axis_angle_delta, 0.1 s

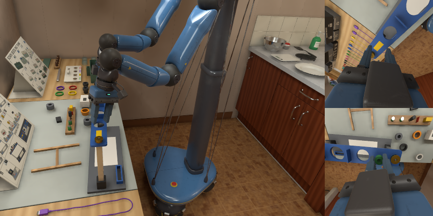R 557 209 273, 21 4 -98, 20 -98 0, 23. L 567 476 294, 20 13 -97, -90 -37 -24, 40. Base. Camera 589 1246 813, -27 -81 -52, -96 26 8

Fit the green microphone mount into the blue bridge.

right position: -0.1 -0.1 -0.6; gripper: 0.0
base: 0.0 0.0 0.0
